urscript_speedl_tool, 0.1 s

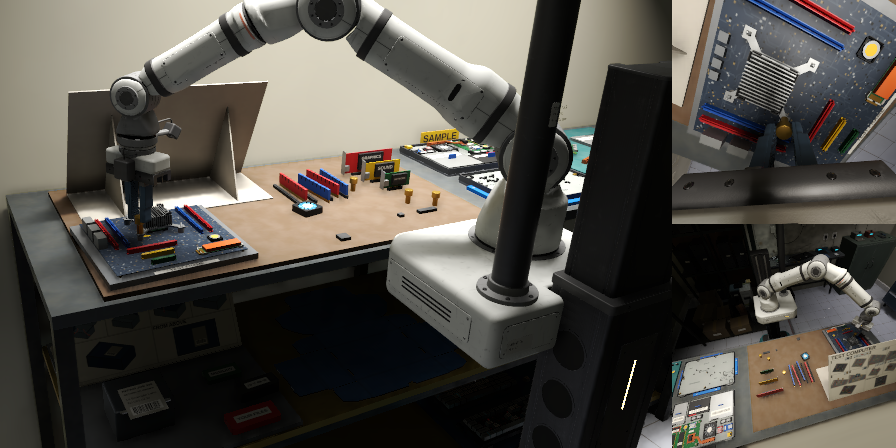R -336 495 1163, -2 100 -2, 89 1 -45, 19. Base. Camera 1430, 2 39 92, 100 -6 0

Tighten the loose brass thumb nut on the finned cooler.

speedl(in_tool([0.000, -0.009, 0.000, 0.00, -0.01, 2.09]), a=5)
rq_move(224)
set_base([0.000, 0.000, 0.00])
